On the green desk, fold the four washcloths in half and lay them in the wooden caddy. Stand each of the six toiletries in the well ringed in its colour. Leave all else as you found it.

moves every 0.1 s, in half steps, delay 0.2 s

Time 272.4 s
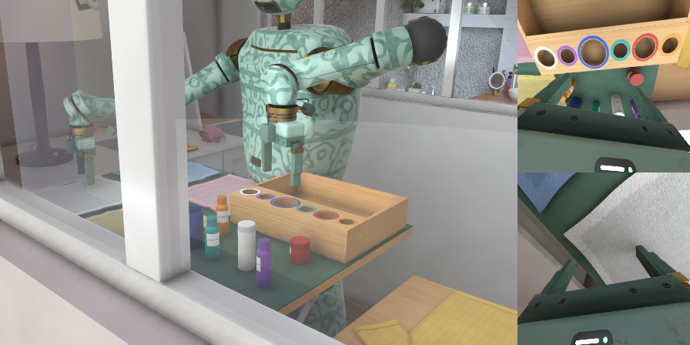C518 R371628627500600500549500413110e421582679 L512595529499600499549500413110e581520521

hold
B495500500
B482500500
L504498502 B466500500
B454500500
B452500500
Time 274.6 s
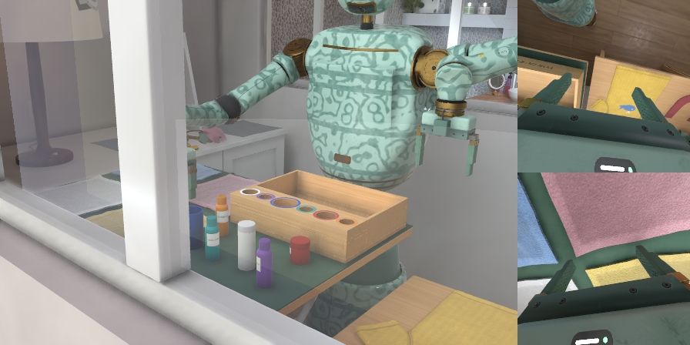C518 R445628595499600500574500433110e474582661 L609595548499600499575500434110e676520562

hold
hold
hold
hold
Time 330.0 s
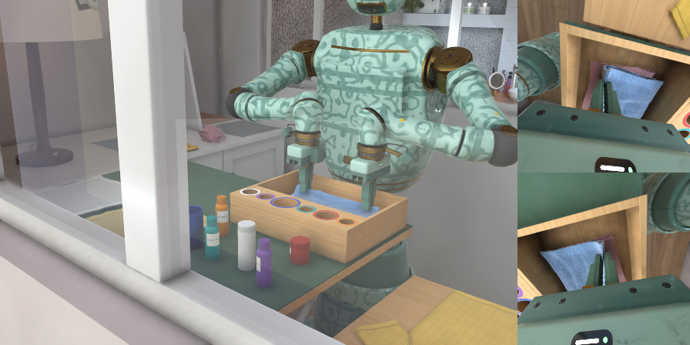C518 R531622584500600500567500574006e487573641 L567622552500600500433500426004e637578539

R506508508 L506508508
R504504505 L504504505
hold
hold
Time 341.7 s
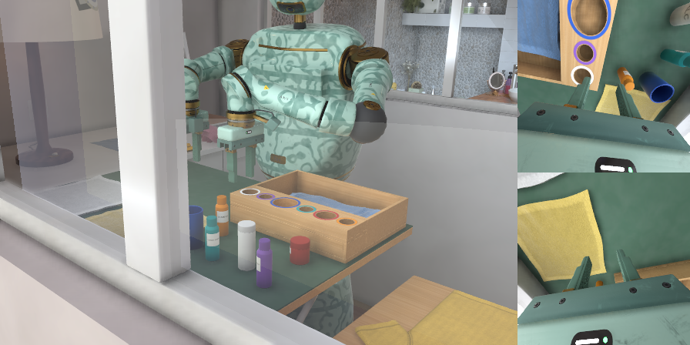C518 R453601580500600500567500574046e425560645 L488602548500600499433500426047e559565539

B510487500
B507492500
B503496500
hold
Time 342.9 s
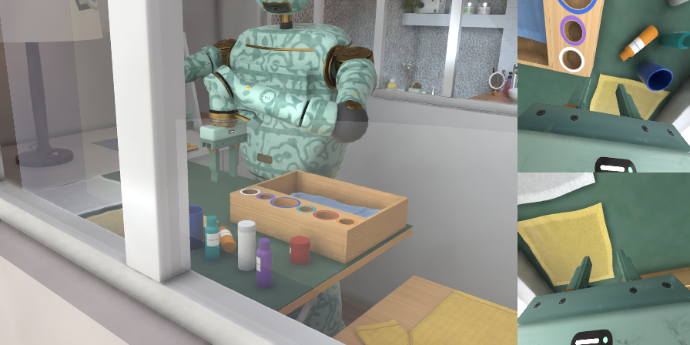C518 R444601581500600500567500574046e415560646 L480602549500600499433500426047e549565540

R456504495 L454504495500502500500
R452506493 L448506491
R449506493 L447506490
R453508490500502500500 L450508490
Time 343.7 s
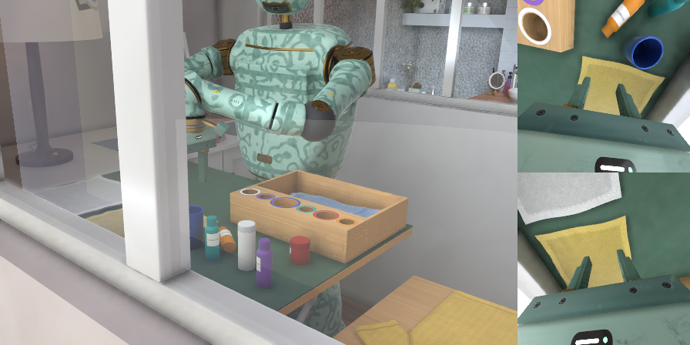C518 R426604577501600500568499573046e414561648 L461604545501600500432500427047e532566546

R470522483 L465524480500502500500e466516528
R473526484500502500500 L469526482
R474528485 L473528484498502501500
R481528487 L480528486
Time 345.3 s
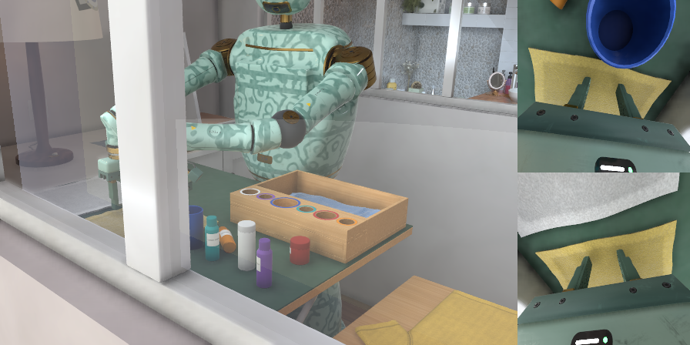C518 R414628570500600500570500571046e423571642 L448628537500600500430500428047e517574559

R501518502 L501518502
R500514500 L501514502
R500508500500500500497 L501512502500500500497
R500508500500500500496
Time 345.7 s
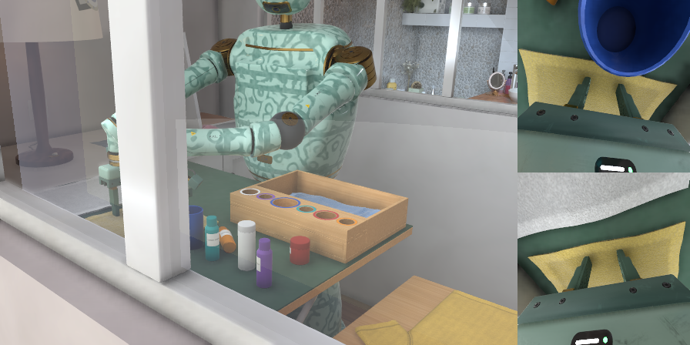C518 R414632570500600500570500571046e424573642 L448632537500600500430500428047e516575560

L501512502502500499490
hold
L501512502502500499508
hold
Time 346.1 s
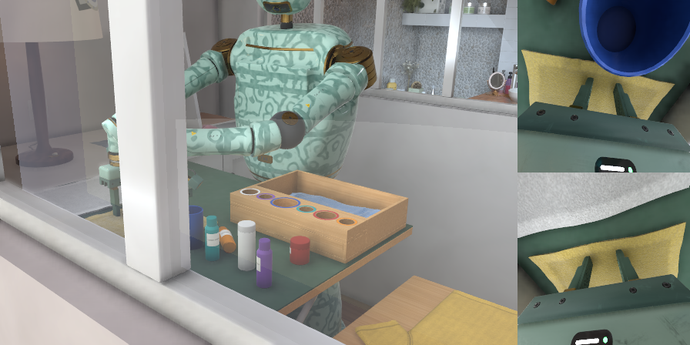C518 R414632570500600500570501572044e425573641 L447632537500600499430499428038e516575560

R500508500502500499503
hold
hold
R500508500500502500494 L501512502502500499496
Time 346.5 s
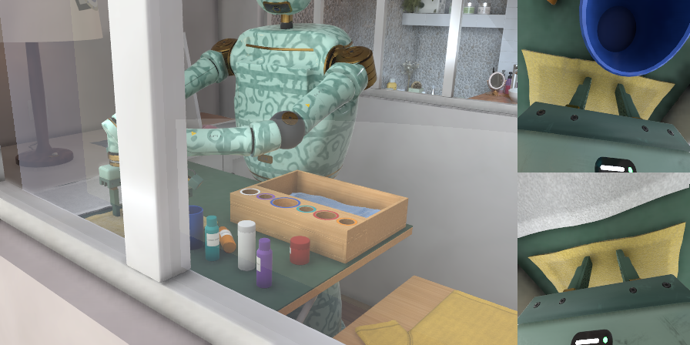C518 R414632570500600500570500572045e425573641 L448632537500600499430499428044e516575560

hold
R500508500500500500493 L501512502502500499492
hold
R498508501502500499493 L501512502502500499492
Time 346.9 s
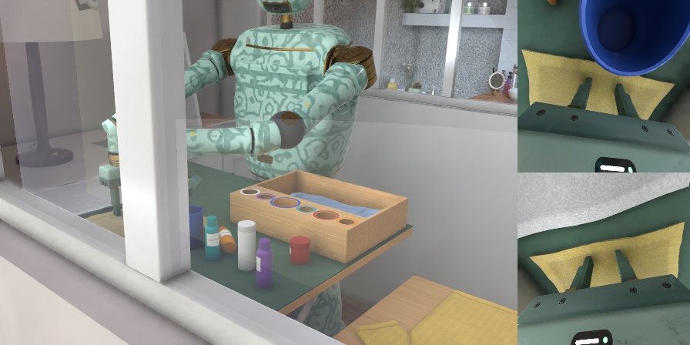C518 R414632570499600500570500571035e425573641 L447632537500600499430499428035e516575560

hold
R498508501500500500492 L501512502502500499493
hold
R498508501500500500493 L503512503500500500492
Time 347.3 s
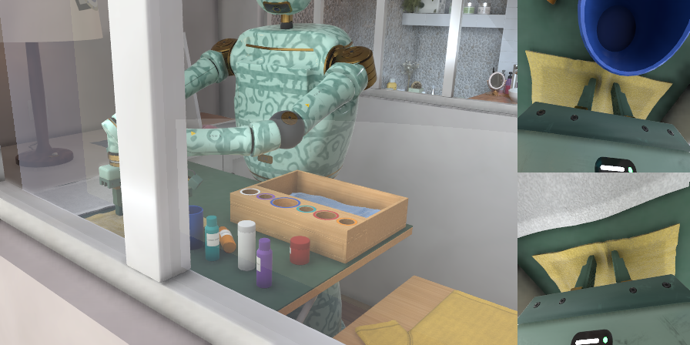C518 R414632570500600500570500571022e425573641 L447632537500600499430500429023e516575561

hold
R498508501502500499493 L504512502502500499493
hold
R498508501500500500496 L503512500502500499494
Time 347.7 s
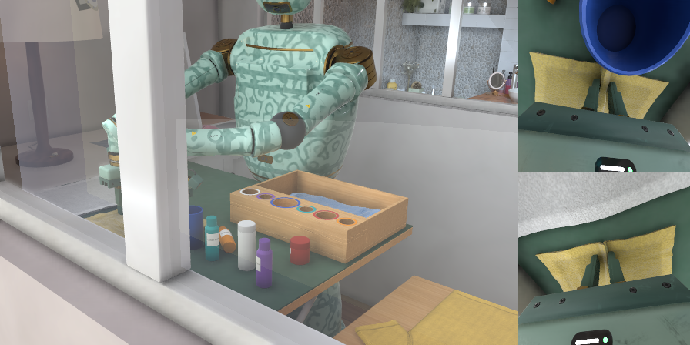C518 R414632570500600500570501571011e425573642 L447632537499600499430499429012e516575560

hold
L503512500502500499495
L503512500502500499495
hold
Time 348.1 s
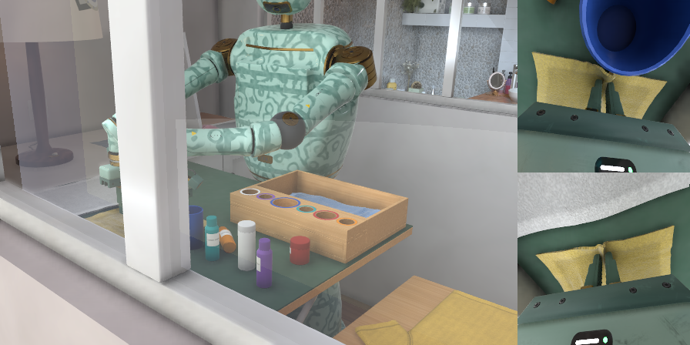C518 R414632570500600499570501572008e424573642 L447632537499600499430499429007e516575560

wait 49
R498502501 L503506500
R498494501 L503498500
R497484500 L503488500
R498476501 L502476499
R500468500 L502468499
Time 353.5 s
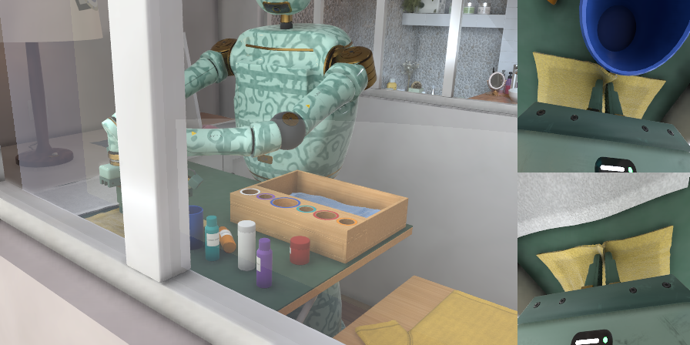C518 R414632570500600500570500572007e424573642 L447631537500600500430500429006e516575560

R500466503 L501466502
R500464503 L501462502
R498460501 L500460500
R498454501 L501454502
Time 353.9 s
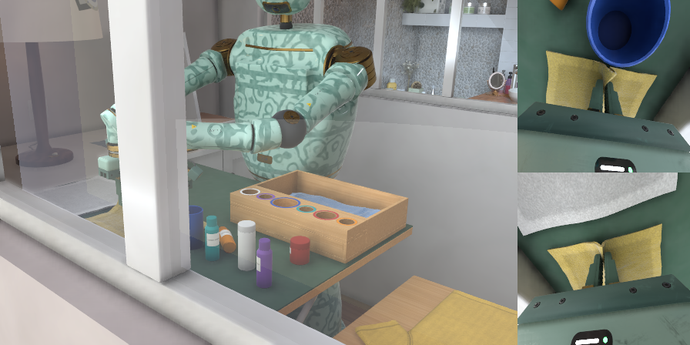C518 R414626570500600500570500572006e423571642 L448626537500600500430500429005e517574559

R500452503 L501450502
R500446503 L501446502
R501446504 L503446503
R500446503 L503446503
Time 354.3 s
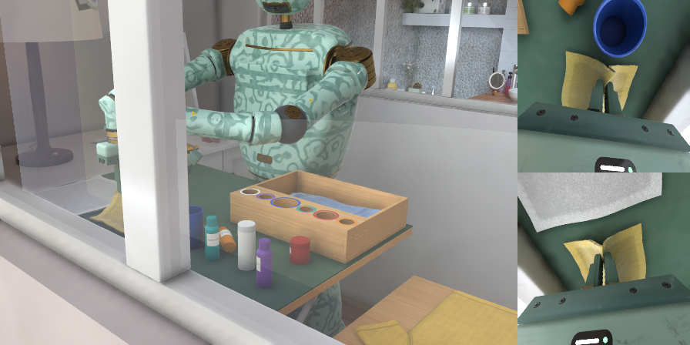C518 R414616570500600499570501572006e420567642 L447616537499600500430500429005e517570557

R500448503 L503448503
R501448504 L501450502
R503452503 L503452503
R504456505 L505454506500498500500
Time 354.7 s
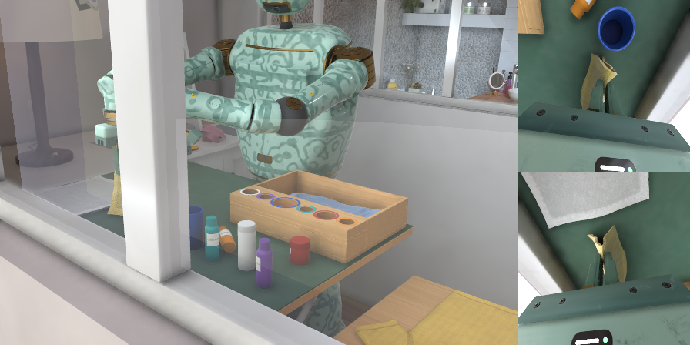C518 R414605570500600499570500571006e419561642 L448605538500600500430500429005e517565555

R505458506502498499500 L508458506
R508458509 L511460509
R510458512500498500500 L513458512500498497500
R513462515 L516460515
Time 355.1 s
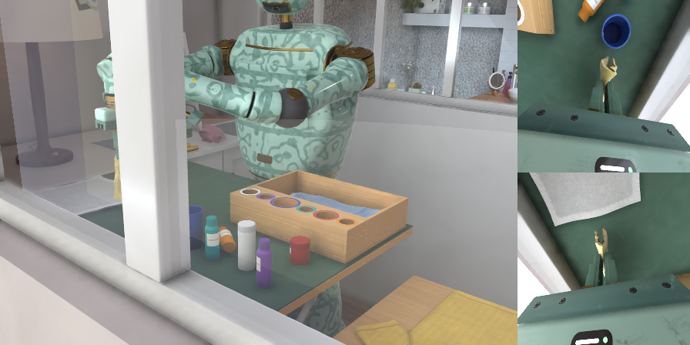C518 R414595571500600500570500572006e417555642 L448595539499600500431499428005e517560553

R513464518501498502500 L516464518500498500500
R516470518 L520470520
R518476519 L522474520
R524480522 L527480522
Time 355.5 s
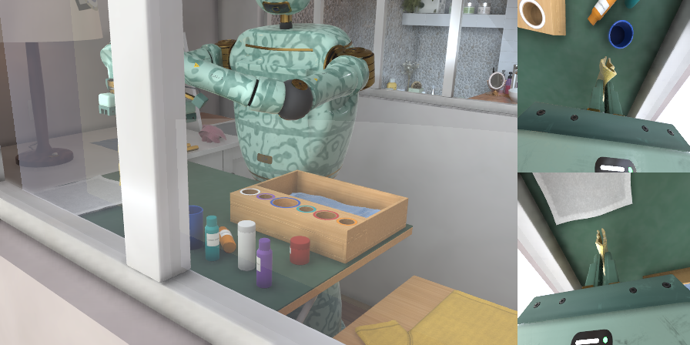C518 R417587574500600500569500573006e415550644 L451587542500600500432500427005e520555550

R530484527500498500500 L532484528502498499500
R538486533 L541488533e542476475
R547488537502498499500 L549488537
R552488540 L555488540
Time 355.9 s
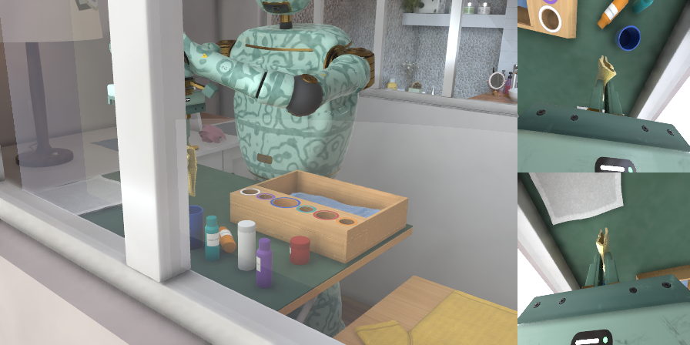C518 R422583578499600500568501573006e412547648 L456582546500600500432499427005e525551546

R555490540e489492518 L556490542
R552492537 L554492539502498499500
R547494534 L550494534
R537494529502498499500 L540494526
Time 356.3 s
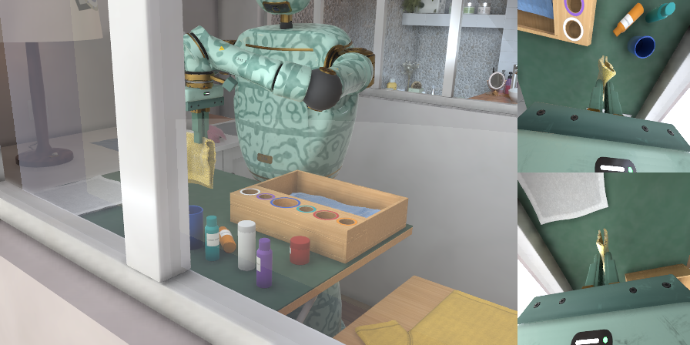C518 R432580586500600500567501574006e409544652 L467580554499600500432499426005e535547541

R528496521 L530496519
R515498511 L515498511
L505500503
hold
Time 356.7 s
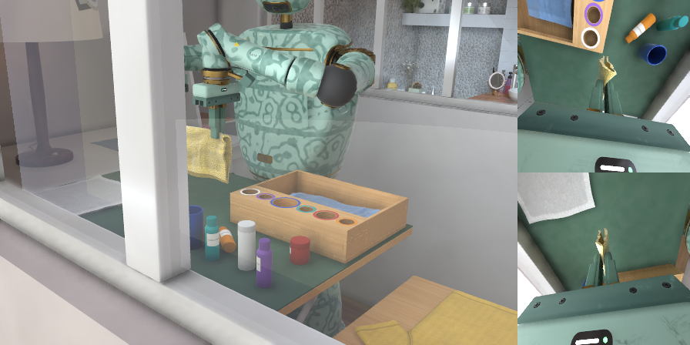C518 R440579592500600500567500575006e408542654 L476579560500600500433500426005e542545539

hold
R500500500
hold
hold
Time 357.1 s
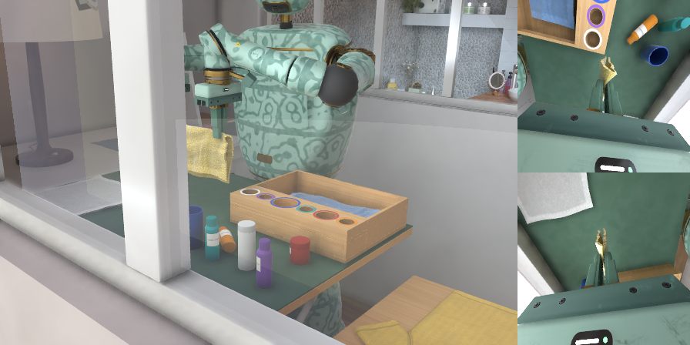C518 R441579592500600500567500575006e408542654 L476579560500600500433500426005e542545538

hold
hold
B498503500
B494508500
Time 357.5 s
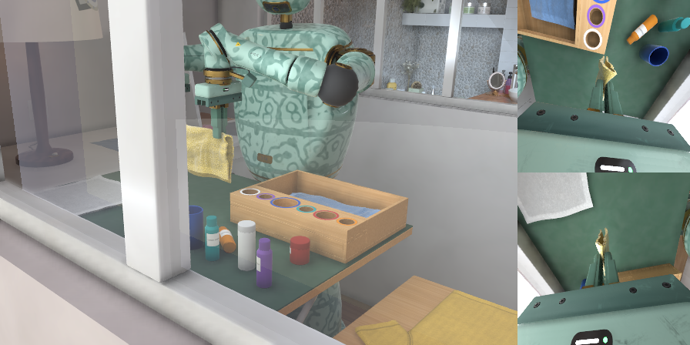C518 R441579592500600500567500575006e408542654 L476579560500600500433500426005e542545538

B488515500
B483521500
B479527499
B476532499
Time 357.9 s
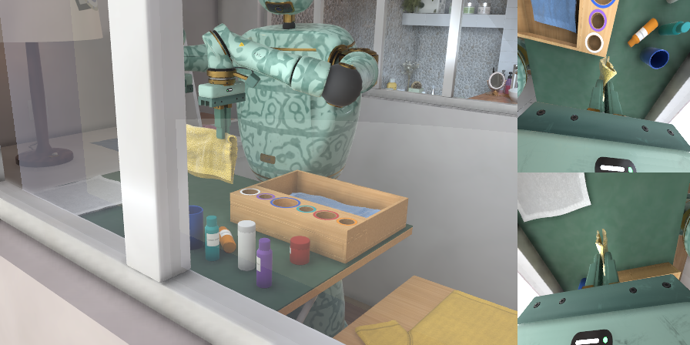C518 R444579592501600500567499575006e412542654 L480579560500600500433501426005e546545538

B473535499
B471538500
B470539500
B468541499
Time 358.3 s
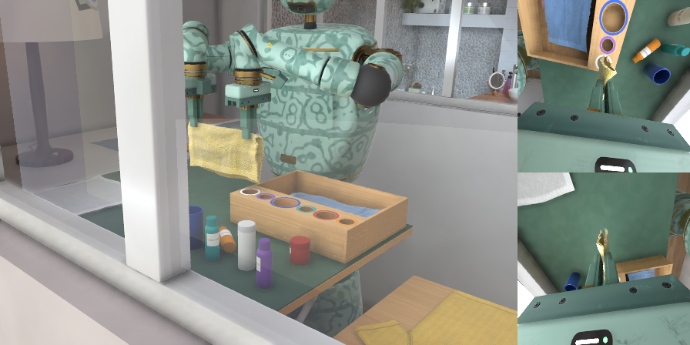C518 R461579591500600500567499574006e428542653 L496579559500600500433500426005e562545537

B468541499
B470539499
B473536500
B475532500
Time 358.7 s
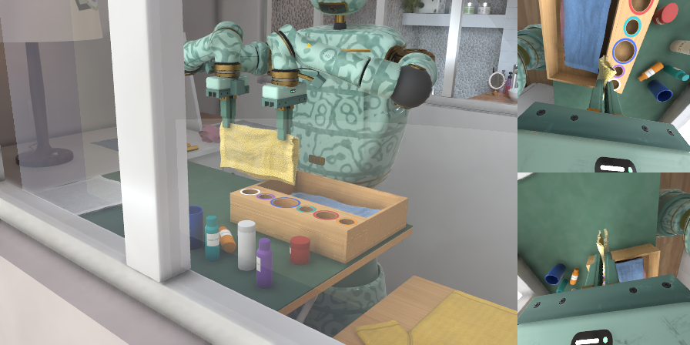C518 R483579589500600500567500574006e450542651 L518579558500600500433500426005e584545535

B479528500
B483522499
B488516500
B492509500
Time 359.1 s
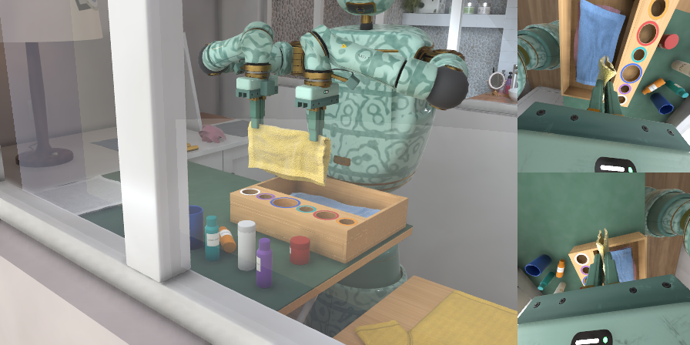C518 R500579588500600500567500574006e467542650 L535579556500600500433500426005e601545534

hold
hold
hold
hold
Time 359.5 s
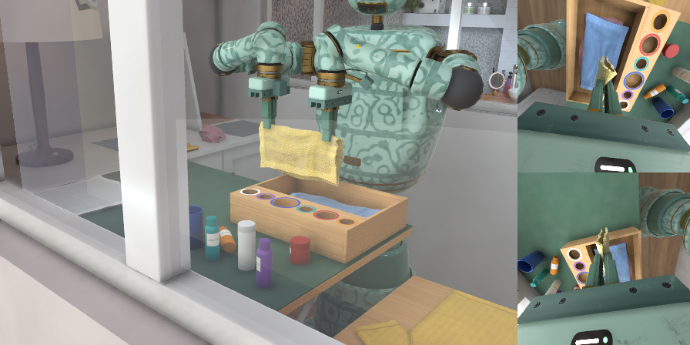C518 R506579588500600500567500574006e473542650 L541579556500600500433500426005e607545533

hold
hold
hold
hold
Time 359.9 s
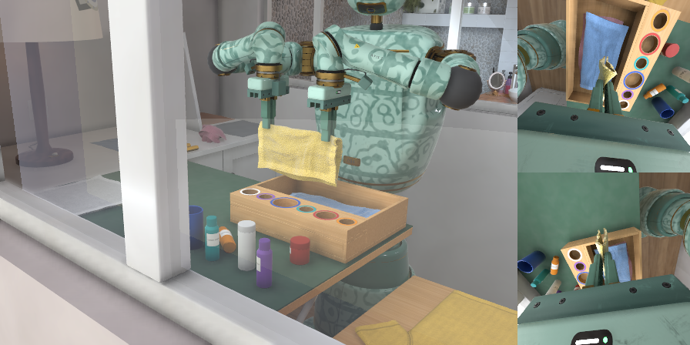C518 R506579588500600500567500574006e473542650 L541579556500600500433500426005e607545533

hold
R511498501 L511498501
R523498499 L523498499
R533500498 L534500497
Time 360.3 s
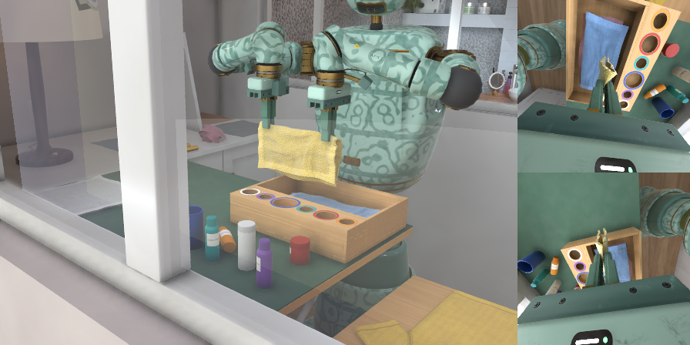C518 R506579588500600500567500574006e473542650 L541579556500600500433500426005e607545533

R538500499 L541500496
R544500499 L546500498
R547500500 L547500500
R543500501 L545500501
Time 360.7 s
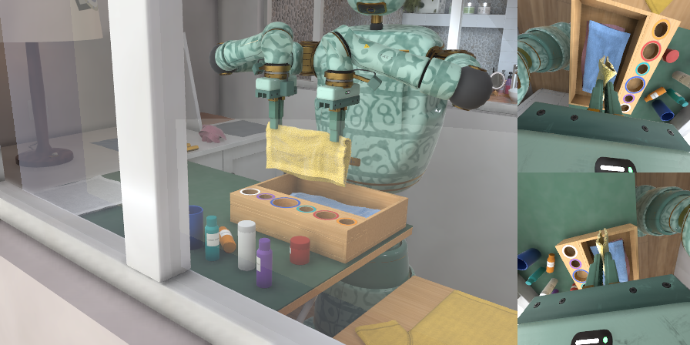C518 R512579587500600500567500574006e475541647 L547579555500600500433500426005e613545532

R540500500 L543500501
R537502503 L538500502
R535504504 L535502502
R532504504 L534504503
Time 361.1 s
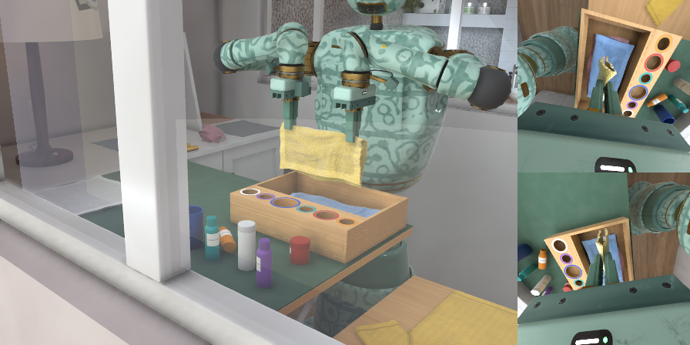C518 R521580587500600500567500574006e478540643 L556580555500600500433500426005e622544530

R532506504e511508485 L534506503
R531508505 L531508503
R528508505 L528508502
R522508505 L524510503
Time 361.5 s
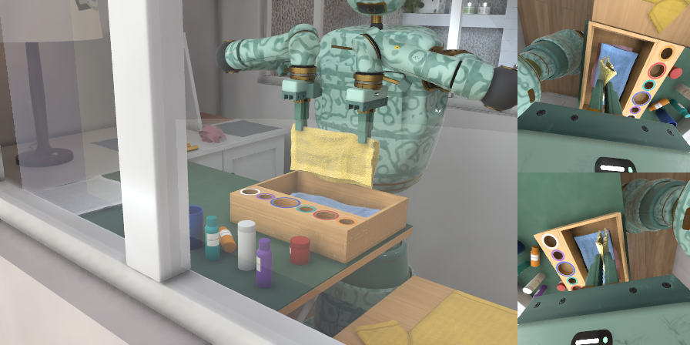C518 R528581587500600500567500574006e480540639 L563581556500600500433500426005e629545530

R518510506 L519510504
R514514507 L514512507
R509518508 L511516507
R506520508 L508520506e504520502
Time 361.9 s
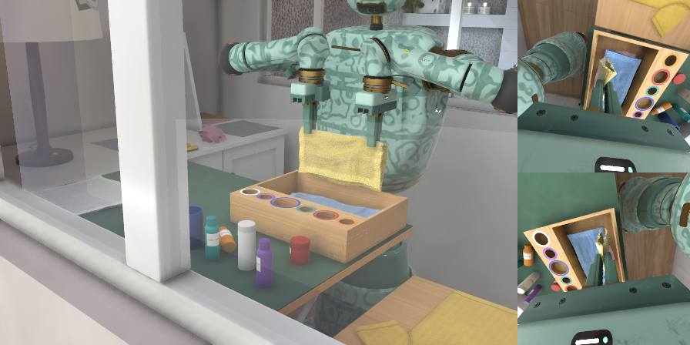C518 R533583588500600500567500574006e482541637 L568583556500600500433500426005e634546530

R508522506 L508522506
R508524506 L508524506
R506524508 L507524505
R504524505 L505522503
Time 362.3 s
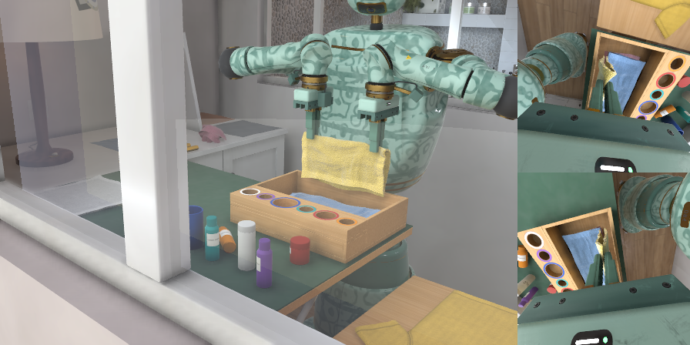C518 R535587589500600500567500574006e482544637 L570587558500600500433500426005e635550530

R503522503 L504522502
R501522502 L503520500
R500520503 L501520502
R498516501 L500518500
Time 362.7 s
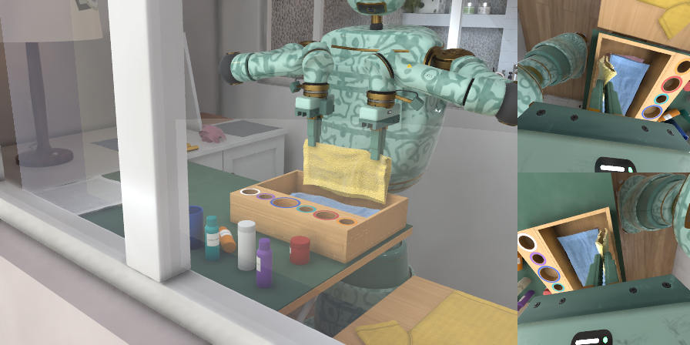C518 R536592590500600500567500574006e482547637 L571592558500600500433500426005e637553531

R498514501e501520502 L500516500
R497514500 L497512497
R496512495 L495510494
R491508492 L492508491
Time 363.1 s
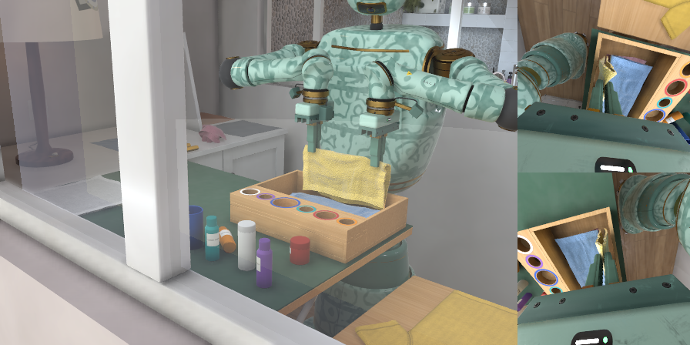C518 R536596590500600500567499574006e483551637 L571596558500600500433500426005e637556531

R488508489 L491508489
R488508489 L490508488
R488508489 L488508486
R487510488 L488510486
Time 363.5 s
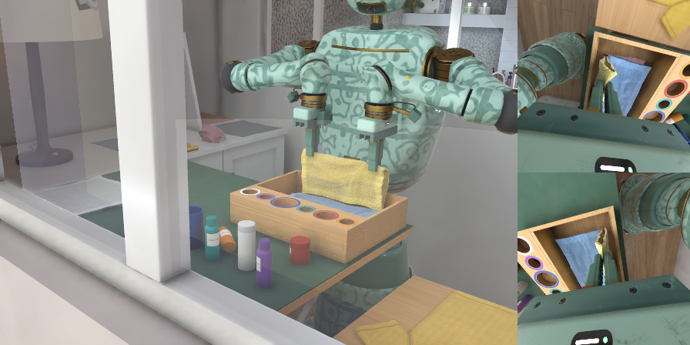C518 R534598588500600500567500574006e483554637 L570598556500600501433500426005e636557531

R486512486 L487510485
R484514485 L486512483
R484516485 L486516483
R486518483 L486520483
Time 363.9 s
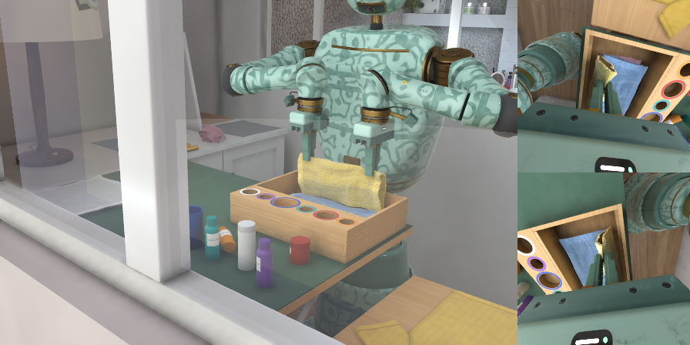C518 R532601585500600500567499574006e483556638 L567600553500600501433501426005e635559532

R484520482 L483520483498498501500e488524505
R482524481 L483522483
R483526483 L483524480
R483524483 L484524482
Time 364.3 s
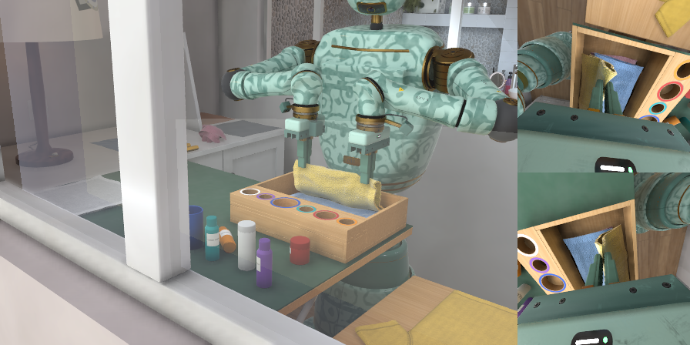C518 R529604581500600500567499574006e484559637 L564605550500600501433500426005e633563532

R483524483 L483524483
R482524481 L483524483
R482524481 L484524482
R484524482e511526501 L484524482
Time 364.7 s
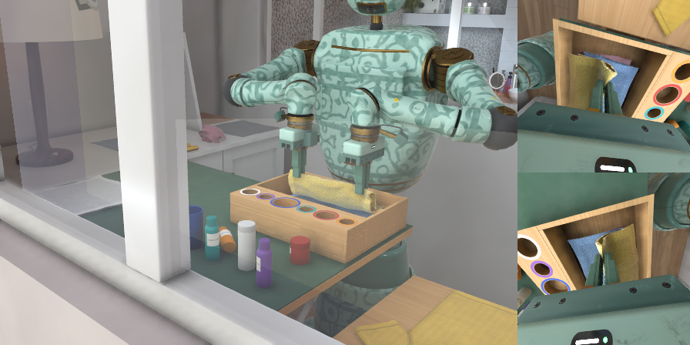C518 R525610578500600501567499574006e485563637 L560610546500600500433500425005e631567533

R484524482 L484524482
R484524485 L486524483
R486522486 L484522485
R486520486 L487520485
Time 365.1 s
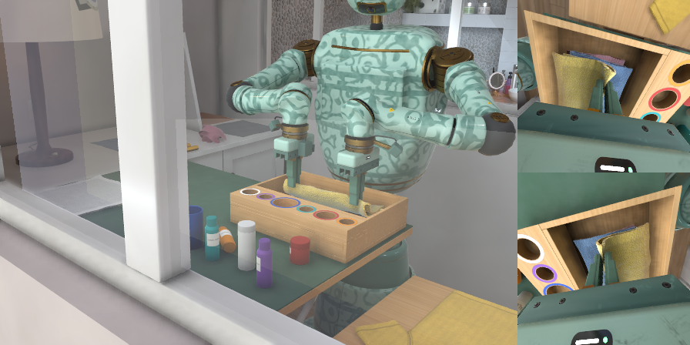C518 R522615573500600501567499574006e488568637 L557615542500600500433500425005e628571535

R486518486 L488518486
R487518488 L488518486
R488516489 L490516488
R492512491 L492512491
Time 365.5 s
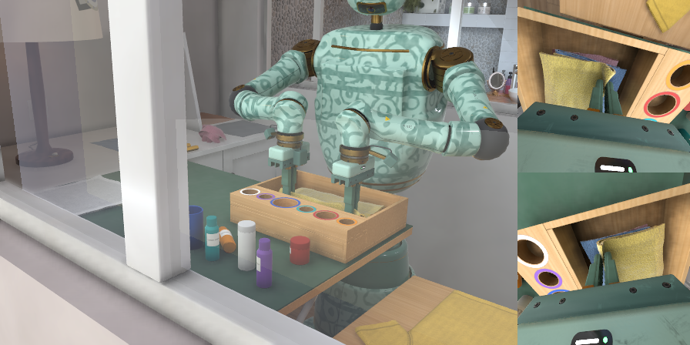C518 R519620570500600501567499574006e490571636 L554620539500600500433500426005e626574536

R495508494 L495508494
R497504497 L496504495
hold
hold
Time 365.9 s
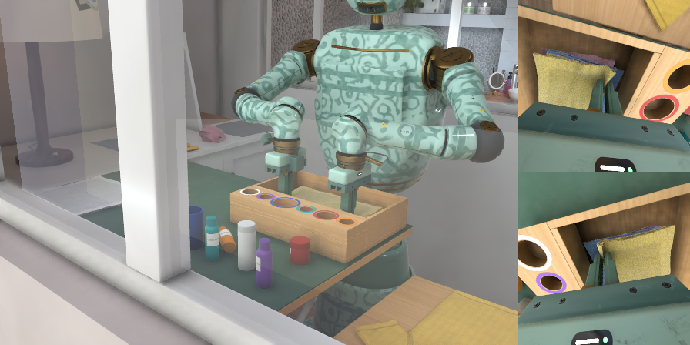C518 R517623568500600501567499574006e491572636 L552623537500600500433500426005e624575537

hold
R498500501498500501505 L503500500500500500510
L503500500500500500505
L500500500
hold
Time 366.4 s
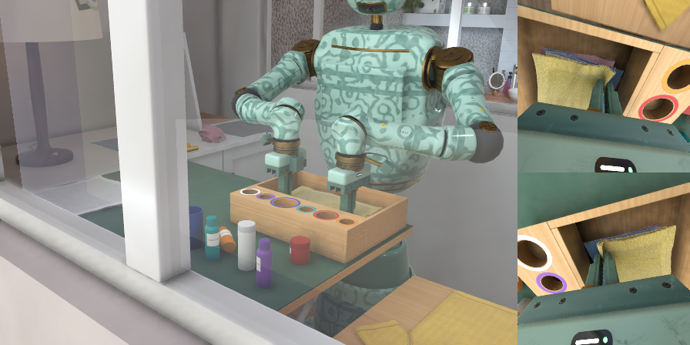C518 R516623568500600500567500574011e491573636 L552623536500600500433500426009e624576537

hold
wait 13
R501500502500500500511 L501498502500500500510
hold
hold
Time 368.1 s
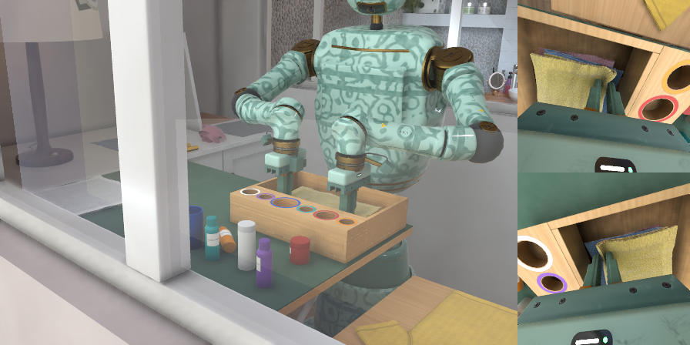C518 R516623568500600500567500574011e491573636 L552623536500600500433500426011e624576537

L500500500
R500496500500500500504 L500498500500500500504
R499492498 L500494500
R499486498 L500486500
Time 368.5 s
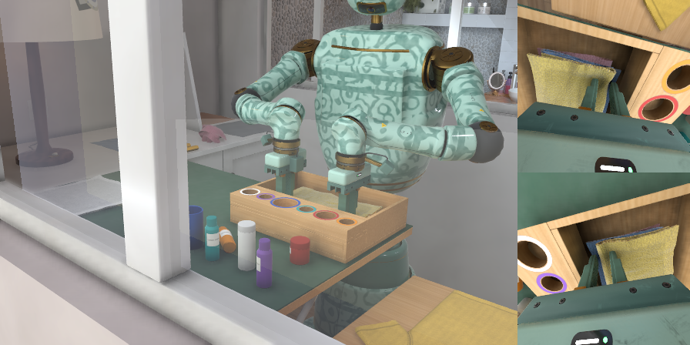C518 R516623568500600500567500574026e491573636 L552623536500600500433500426025e624575537

R500480500 L500478500
R500470500 L500470500
R498462501 L498464501
R498460501500500500503 L498460501500500500503
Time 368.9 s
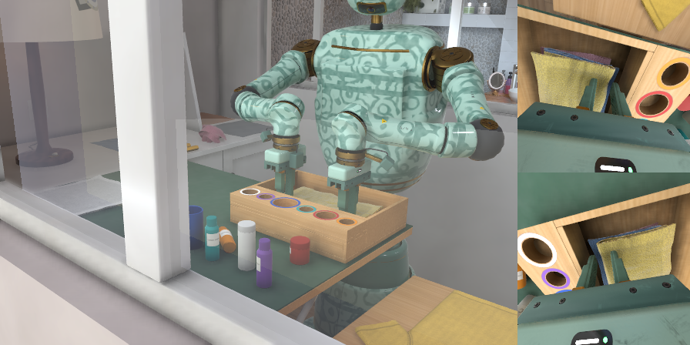C518 R516620568500600500567500574026e491571635 L552619536500600500433500425025e624574536

R498462501 L498460501e492482494
R495464504500500500504 L495464504500500500503
R489466509 L489468509
R482470516502500499506 L480470514499500498505
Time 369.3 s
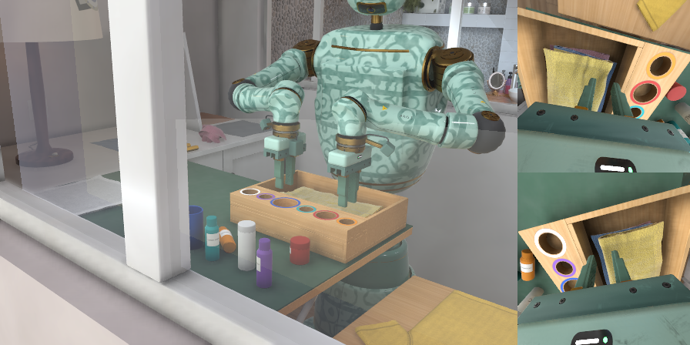C518 R516611568500600500567500574031e489566635 L551611536500600500433500425031e623569535

R474472519 L473472520
R470474523500500500506 L470472523500500500506
R467474526 L468474524
R470480523500500500503 L473480523500500500503
